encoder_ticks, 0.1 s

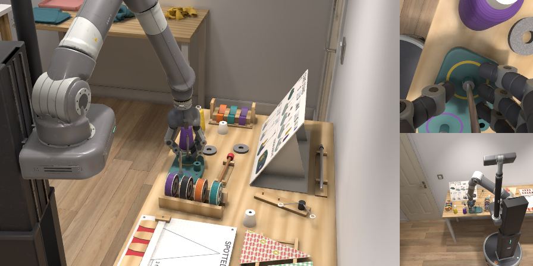R joints -70 45 -21 119 32 23 3, 363 353 60, 6 1 -100, 98 17 6, 29, tips 0 -27 176, 30 24 178, 0 25 178, -30 24 178. Torso joints 900. Base. Camera 417 -1145 1010, 0 86 -51, 100 1 1
1257,2556,1807,3402,2413,2310,2080,29,0,-27,176,30,24,178,0,25,178,-30,24,178,900,0,0,2048

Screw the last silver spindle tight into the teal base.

1356,2549,1909,3408,2313,2253,1878,28,0,-26,176,30,24,178,0,25,178,-30,24,178,901,0,0,2048
